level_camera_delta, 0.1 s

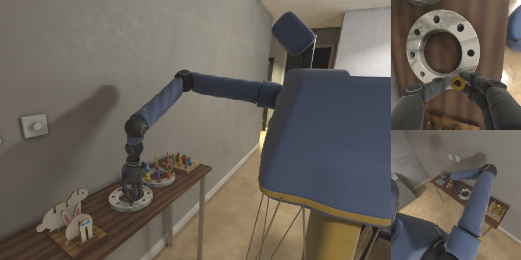R -298 588 918, -16 98 12, 79 20 -57, 16, tips 0 -20 176, 15 18 178, -15 18 177. Base. Camera 659, 1 26 96, 100 -3 0

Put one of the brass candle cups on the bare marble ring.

R500509500500500500485t500503499i500498499m500496499 B500500500
